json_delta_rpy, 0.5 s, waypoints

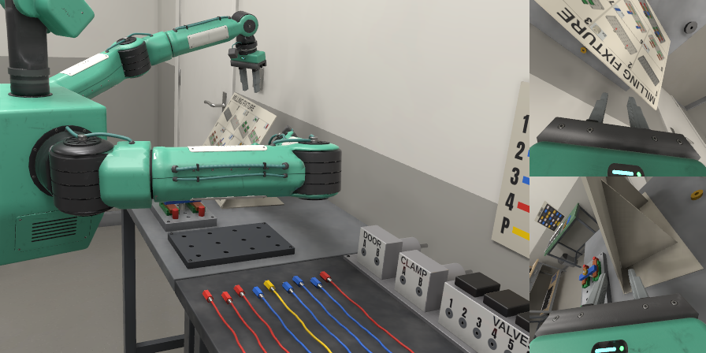R 629 76 115, -3 88 -48, 83 -25 -50, 40. L 830 358 296, 24 8 -97, -32 95 0, 37. Base. Camera -220 -1151 549, 57 77 -29, 81 -58 6

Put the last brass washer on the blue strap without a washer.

{"right": {"position": {"x": 1.3, "y": -33.4, "z": 18.2}, "rotation": {"roll": 0.0, "pitch": 0.1, "yaw": 0.1}}, "left": {"position": {"x": -0.1, "y": -0.3, "z": 0.1}, "rotation": {"roll": 0.1, "pitch": 0.0, "yaw": 0.0}}, "base": {"forward": 0.1, "left": -0.1, "turn_left": 0.0}}
